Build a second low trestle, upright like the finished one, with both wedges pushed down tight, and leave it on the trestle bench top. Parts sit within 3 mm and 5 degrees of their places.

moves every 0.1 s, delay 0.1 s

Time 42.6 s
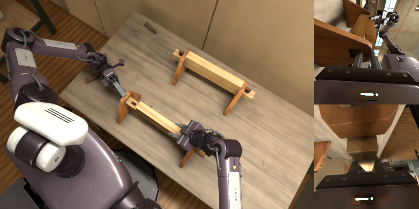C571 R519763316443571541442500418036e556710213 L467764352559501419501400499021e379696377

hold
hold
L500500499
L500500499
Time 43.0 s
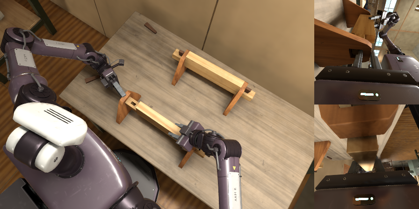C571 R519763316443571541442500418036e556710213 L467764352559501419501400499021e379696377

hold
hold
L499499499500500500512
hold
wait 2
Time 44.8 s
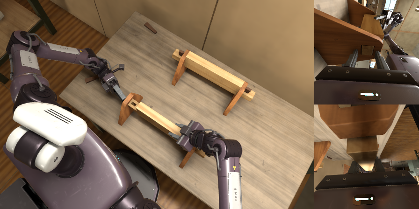C571 R519763316443571541442500418036e556710213 L468772350560501420500400500048e382701376

L519499485
L514499489
L508499492
L503499496
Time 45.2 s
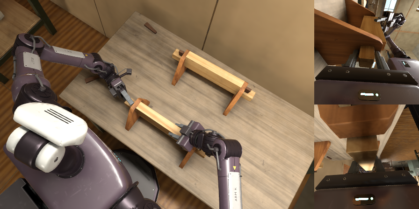C571 R519763316443571540442500418036e556710213 L476772344560501420501400500048e384704376

hold
hold
hold
R499499500500500501530 L491499509
R499500500 L482499520
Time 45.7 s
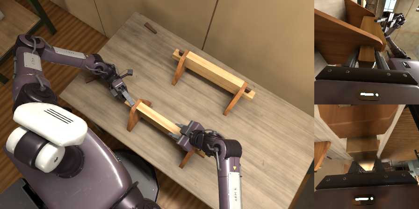C571 R519763316443571540442500418036e556710213 L477772344560500420500400500048e384705376

R499499499501500501500 L473498531
R500497498 L471493533
R504491495 L480475522
R508481493 L492457508
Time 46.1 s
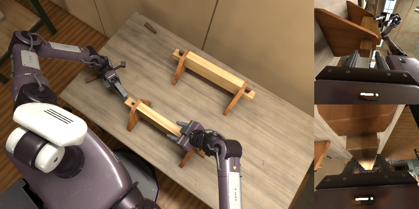C571 R519762316442570541442500418064e556710213 L467770356560500420500400500048e383700377

R510472490500500499500 L499448500
R511469490 L500446498
R508472493 L500446498
R503478497e506487501 L500449499
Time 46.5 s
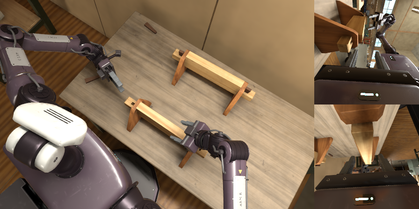C571 R523751313442571541442500418066e557705210 L465749358560501420501400499048e372688375

R500487499e505490502 L500458500
L500468499
L500482499
hold
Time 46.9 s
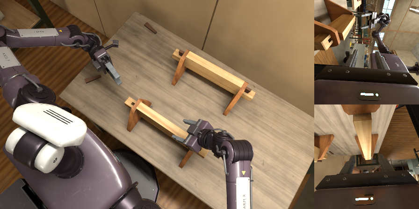C571 R524745312442571541442500418066e559701210 L465731358560501420501400499048e365680370

L500499499
hold
hold
hold
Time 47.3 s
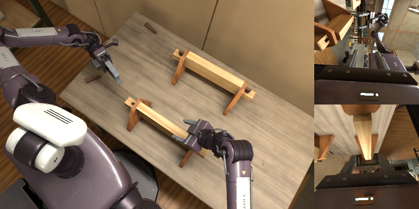C571 R524746312442571541442500418066e559701210 L465730358560500420500400500048e364680370

hold
R499501499
hold
R500500499
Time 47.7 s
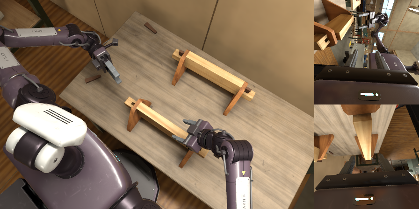C571 R523746312442571541442500418066e559702210 L465730358560500420500400500048e364680370

hold
hold
B502502496
B507508484
B515517467
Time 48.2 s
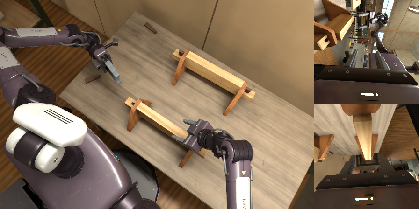C571 R524746312442571541442500418066e559702210 L465730358559500420500400500048e365680371

L500500502 B522525451
R500500504499500500500 B527530441
R499500503 B529532436
B529532437
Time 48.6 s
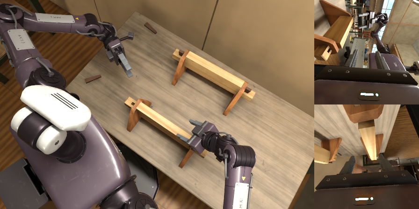C571 R530746313448571548432500427066e550702208 L478730367548501412500400500048e380680393

B526528443
B521522453
B514515468
B506507485
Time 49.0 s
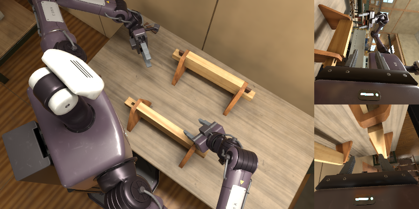C571 R538746315458571556420500440066e539702206 L496730376532500405500400500048e404679419

hold
hold
hold
hold
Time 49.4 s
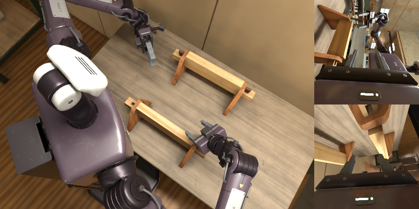C571 R539746314459571558418500442066e537701205 L498729376529500404500400500048e408679422

hold
hold
hold
hold
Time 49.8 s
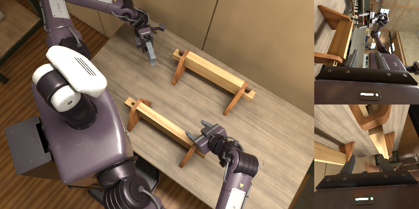C571 R539746314459571557418500442066e538702206 L499730377529500404500400500048e408680422

hold
L500504505502496503497
L501509513504493506500
L500513518506490509500
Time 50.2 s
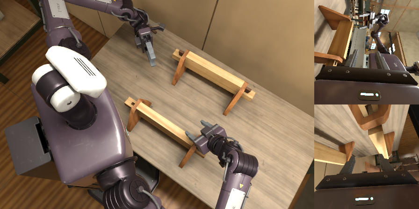C571 R539746314459571558418500442066e538702206 L499730377532502405502400498048e407679422

L500516520507488511500
L499517522507487512500
L499517523507486511500
L500517523508486511500
